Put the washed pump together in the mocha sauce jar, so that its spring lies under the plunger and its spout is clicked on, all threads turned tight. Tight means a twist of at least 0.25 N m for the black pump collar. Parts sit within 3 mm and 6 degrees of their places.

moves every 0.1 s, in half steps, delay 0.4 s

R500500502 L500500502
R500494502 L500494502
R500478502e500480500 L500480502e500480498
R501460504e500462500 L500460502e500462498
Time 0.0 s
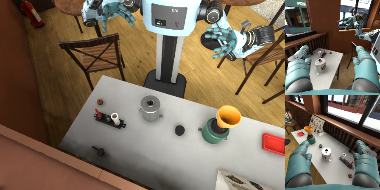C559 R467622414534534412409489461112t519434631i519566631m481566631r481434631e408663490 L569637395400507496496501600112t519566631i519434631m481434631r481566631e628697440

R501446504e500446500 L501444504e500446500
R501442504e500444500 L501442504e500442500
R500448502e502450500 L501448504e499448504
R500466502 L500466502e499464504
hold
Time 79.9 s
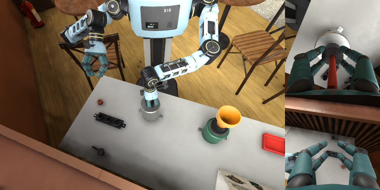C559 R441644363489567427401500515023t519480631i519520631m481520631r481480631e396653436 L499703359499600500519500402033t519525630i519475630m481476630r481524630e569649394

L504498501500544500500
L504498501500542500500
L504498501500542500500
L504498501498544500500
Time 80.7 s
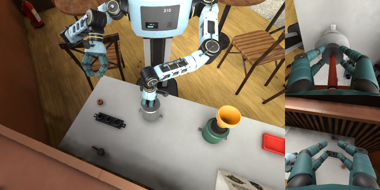C559 R441644363489567427401500515023t519480631i519520631m481520631r481480631e396653436 L499703360500600500464500407033t519525630i519475630m481476630r481524630e568649394

hold
hold
hold
hold
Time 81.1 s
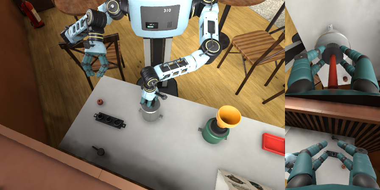C559 R441644363489567427401500515023t519480631i519520631m481520631r481480631e396653436 L499703360500600500443500418033t520525630i519475630m481476630r481525630e569648394

R502500500t500499500i500501500 Lt499481494i501532485m501532486r501469486
R499510482500498500500t500487500i500513500m500512500r500488500 Lt499491498i500516495m500516495r500484495
R497522458498496500500t500485500i500515500m500515500r500486500 Lt500501500i500499500m500499500r500501500
R493542430498494500500 Lt500502500i500498500m500498500r500502500
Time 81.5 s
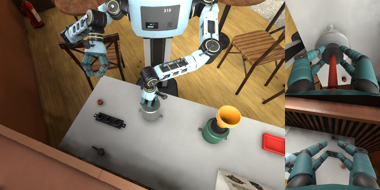C559 R441644363489567427401500515023t519480631i519520631m481520631r481480631e396653436 L499703360500600500448500414033t520525630i519475630m481476630r481524630e568648394

R490562410496492501500 Lt500504500i500496500m500496500r500504500
R486580401496490501500 Lt499508500i500491500m500491500r500509500
R484590397494490501500 Lt499510500i500490500m500490500r500510500
R484600401494490501500 Lt499506501r500508501
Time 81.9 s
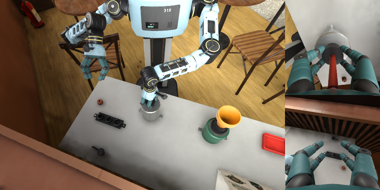C559 R441646359490567426401500513046t519468631i519530631m481530632r481470632e397654436 L499703360500600500448500415036t520526630i519474630m481474631r481526630e568648394

R485606405494492501500e519536495 Li500497501m500497501r500503501
R486610411496492501500
R485614415496492501500 Lm500501500
R485618419496492501500 Li500501500
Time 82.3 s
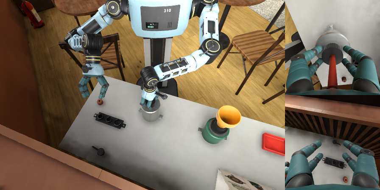C559 R438659343494566425400500508053t519465631i519534631m481535631r481466631e399659435 L500703359500600500448500414053t519535630i519466631m481466631r481534630e568648394

R485620421494492501500 L503496504
R486622425 L503476504494500501500
R486620427496494501500 L503448504488500504500
R487616433496494501500 L505414503483500505500
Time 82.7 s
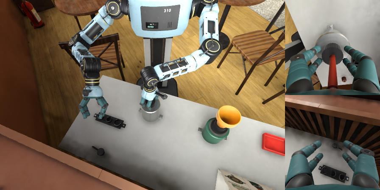C559 R436675329497565424400500504053t519465631i519534631m481535631r481466631e403665434 L499703359500600500448500414056t519536631i519464631m481464631r481536631e568648394

R490608439496494501500 L508394501477500506500
R490596447496494501500e545514463 L530402485471500507500
R491584455496494501500e541506463 L555430463467500507500
R492570465496494501500 L584466440469500507500
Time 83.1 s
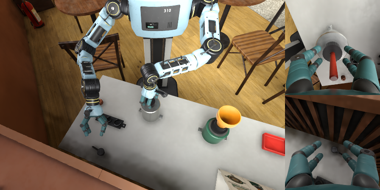C559 R432697314500564423400500500053t519465631i519534631m481535631r481466631e409672430 L499698360499600496448496414055t519536631i519465631m481465631r481536631e570647393

R496558474496494501500 L602490425470500505500
R500542486 L612498417470500505500
R501530494 L616494417468500505500
R500516500 L614480417469500507500
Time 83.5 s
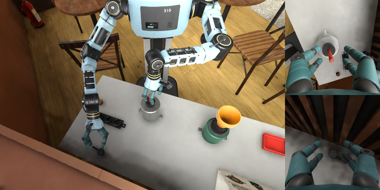C559 R430713305503563422400500496053t519465631i519534631m481535631r481466631e416675424 L504683356495598479449480417055t519536631i519465631m481465631r481536631e577640393

L611470420471500507500
L604464425473498506500
L594464430474498504500
L578468443476498504500
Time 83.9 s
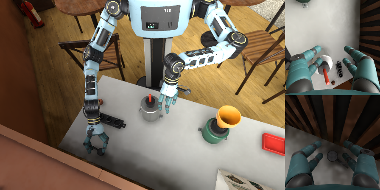C559 R430720302505562421400500494053t519465631i519534631m481535631r481466631e420675421 L520683343492594465449466421055t519536631i519465631m481465631r481536631e593641395

L562472456480500503500
L540482473
hold
hold
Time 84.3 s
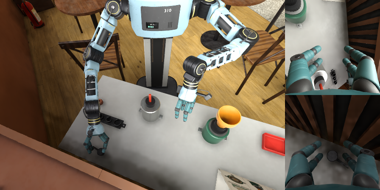C559 R430721302505561421400500494053t519465631i519534631m481535631r481466631e421675421 L537678330489587451451452427055t519536631i519465631m481465631r481536631e606640400

hold
hold
hold
hold
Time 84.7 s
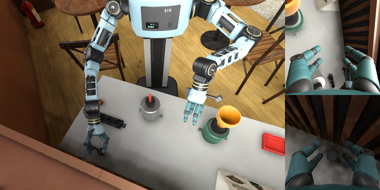C559 R430721302505561421400500494053t519465631i519534631m481535631r481466631e421675421 L545674324488582444452446431055t519536631i519465631m481465631r481536631e610640403

R505498503
L498498502
R505498503
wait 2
R502512498
R503526491
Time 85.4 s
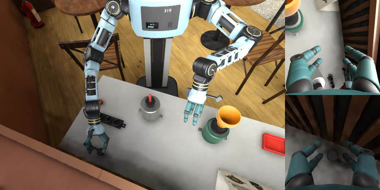C559 R430721302505561421400500494053t519465631i519534631m481535631r481466631e421676421 L545674324488582444452446431055t519536631i519465631m481465631r481536631e610640403

R503538491
R503542493
R502536498
R502530502
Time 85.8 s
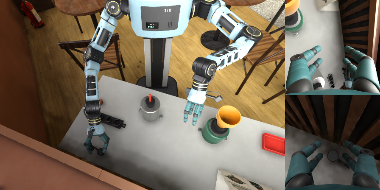C559 R431722302505562421400500494053t519465631i519534631m481535631r481466631e421676421 L545674324488582444452446431055t519536631i519465631m481465631r481536631e610640403

hold
hold
hold
hold
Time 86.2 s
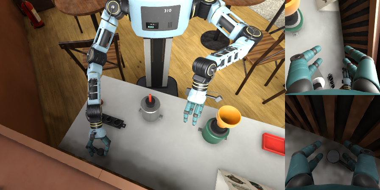C559 R431728300505561421400500494053t519465631i519534631m481535631r481466631e426676418 L545674324488582444452446431055t519536631i519465631m481465631r481536631e610640403

Rt500506500i500494500m500494500r500505500
Rt500511500i500490500m500489500
Rt500505500i500495500m500493500r500505500
Rt500506500i500495500m500494500r500505500
Ri500496500m500497500r500506500
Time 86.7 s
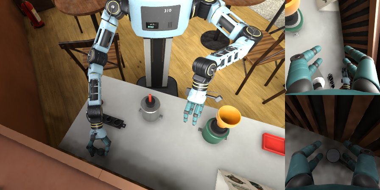C559 R431730300505561421400500494053t519465631i519534631m481535631r481466631e427676418 L545674324488582444452446431055t519536631i519465631m481465631r481536631e610640403

Rt500503499i500496499m500495499r500504499
R501494504t500506499i500491498m500490498r500508498
R501476504t500500499i500499500m500498500r500503500
R503452506t500499501m500498500r500504500
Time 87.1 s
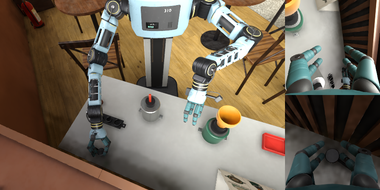C559 R431730300505561421400500494037t519474631i519527631m481526632r481472631e427676418 L545674324488582444452446431055t519536631i519465631m481465631r481536631e610640403

R512420512
R522398521t500499500m500497499r500505499e459488521
R538388534r500505499
R554388546r500506499
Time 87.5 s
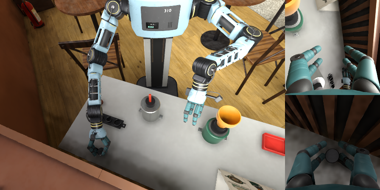C559 R431729300505561421400500494028t519478630i519522630m481525632r481473631e426676418 L545674324488582444452446431055t519536631i519465631m481465631r481536631e610640403

R568396558500498500500m500496499
R577404565m500495499
R584414570r500506499
R589422575500498500500m500494498e488500512
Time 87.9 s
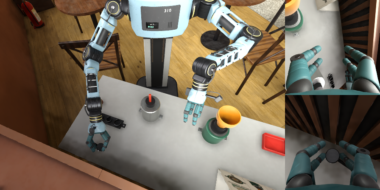C559 R434715303504561421400500494031t519476631i519524631m481526632r481474632e420675422 L545674324488582444452446431055t519536631i519465631m481465631r481536631e610640403

R593428578r500506498e493500507
R596434580m500493498
R596440582r500507498
R598444584502498498500m500492498
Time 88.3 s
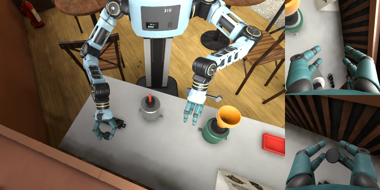C559 R445699312505561421400499494032t519476631i519524631m481527632r481475632e415675427 L545674324488582444452446431055t519536631i519465631m481465631r481536631e610640403

R601446585
R601448585
R600450583500498500500m500491499e540508471
R600452583r500508499
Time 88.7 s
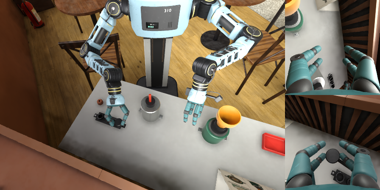C559 R462687327505561421400499493032t519476631i519524631m481526631r481475631e415676428 L545674324488582444452446431055t519536631i519465631m481465631r481536631e610640402

R593456578r500508498
R587460573502498500500m500491498
R577466565m500490498r500509498
R568472558
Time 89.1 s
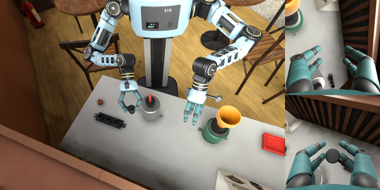C559 R477680339506561421400500492032t519476631i519524631m481526631r481475631e419678426 L545674324488582444452446431055t519536631i519465631m481465631r481536631e610640402

R556482550500498500500
R545492539m500490497r500510498e532500483
R529502528500498500500
R517508516m500489497
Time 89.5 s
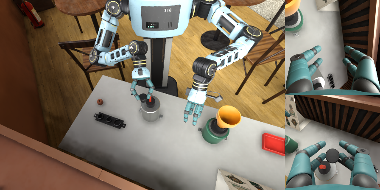C559 R492673352507561421400500491032t519476631i519524631m481525632r481474631e428680420 L545674324488582444452446431055t519536631i519465631m481465631r481536631e610640402

R505508507r500511497
hold
R500502502
Rm500489497r500512497
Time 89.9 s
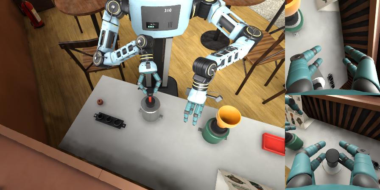C559 R500671358507561421400500491032t519476631i519524631m481525631r481474631e434680417 L545674324488582444452446431055t519536631i519465631m481465631r481536631e610640402

hold
hold
Rr500513497
Rm500488497
R496500503
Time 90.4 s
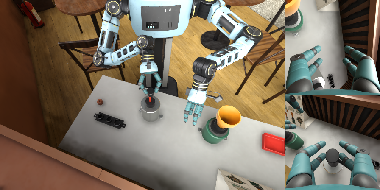C559 R500672358507561421400500490032t519476631i519524631m481525631r481474631e434680417 L545674324488582444452446431055t519536631i519465631m481465631r481536631e610640402

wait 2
Rr500514496
hold
Rm500487496
hold
R498502502r500515496
R496506503
R494510503
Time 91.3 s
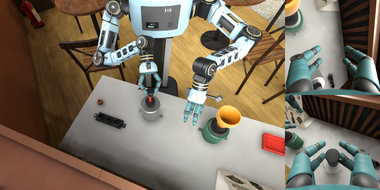C559 R500673358507561421400500490032t519476631i519524631m481525631r481475631e434681418 L545674324488582444452446431055t519536631i519465631m481465631r481536631e610640402

R494512503m500486496
R496512503
R498512502r500516496
R500514502
R500514502r500516495
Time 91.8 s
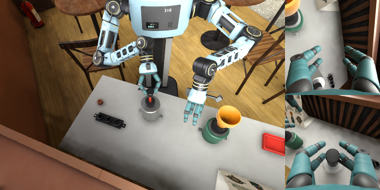C559 R499674358507562422400500490032t519476631i519524631m481525631r481475631e433681418 L545674324488582444452446431055t519536631i519465631m481465631r481536631e610640402

R500514502m500485496
hold
Rr500516495
R498498502
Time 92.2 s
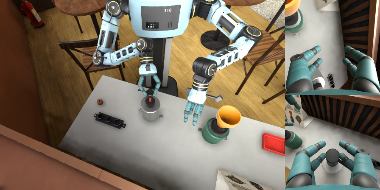C559 R499676358508561421400500490032t519476631i519524631m481525631r481475631e433682420 L545674324488582444452446431055t519536631i519465631m481465631r481536631e610640402

hold
Rm500484495r500517495
hold
hold
